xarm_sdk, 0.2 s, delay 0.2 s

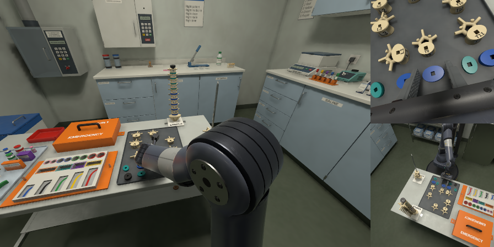R 527 177 33, 64 -2 -77, -2 -100 1, 51. Base. Head -12 32. Camera 28 135 540, 83 -18 -53, -21 -98 0
arm.set_servo_cartesian([526.7, 176.7, 32.9, 179.4, -40.0, -0.9])
arm.set_gripper_position(393)
base.move(0.0, 0.0, 0.0)
head.move(-12.4, 32.0)

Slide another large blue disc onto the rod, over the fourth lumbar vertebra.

arm.set_servo_cartesian([529.0, 176.8, 22.1, 179.4, -40.1, -0.9])
